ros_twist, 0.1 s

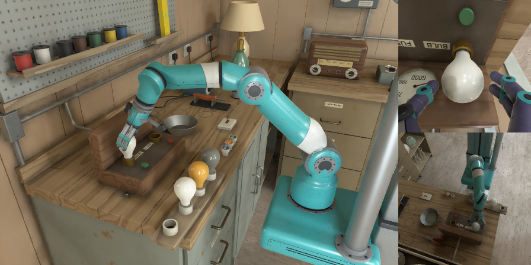R 611 166 1035, 45 7 -89, -15 99 0, 66, tips 0 -41 122, 10 39 123, -10 39 123. Camera 89 834 1500, 35 -81 -47, -92 -39 0

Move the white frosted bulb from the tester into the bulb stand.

twist: {linear: {x: 0.017, y: 0.000, z: -0.030}, angular: {x: 0.00, y: 0.00, z: 0.00}}
gripper: {position: 0.062}
thumb: {thumb_x: 0.000, thumb_y: 0.013, thumb_z: 0.000}
index: {index_x: 0.000, index_y: 0.000, index_z: 0.000}
middle: {middle_x: 0.000, middle_y: 0.000, middle_z: 0.000}
